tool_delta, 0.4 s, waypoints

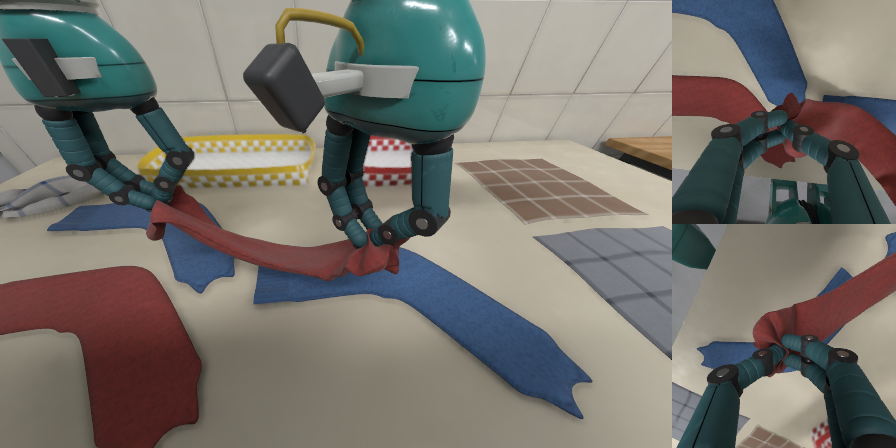R 33 132 148, 1 100 -1, -72 1 70, 0, tips 0 -7 143, 12 6 144, -12 6 145. L -199 134 213, 0 100 -1, 98 0 19, 0, tips 0 5 142, 12 -5 144, -12 -5 144. Base. Head 0 40. Camera 1049, 0 64 77, 100 0 0

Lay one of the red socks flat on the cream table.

R501500500500500500500t500520487i500484492m500484492 L499500500500501500500t500480488i500516492m500516492 B493544500 E500500
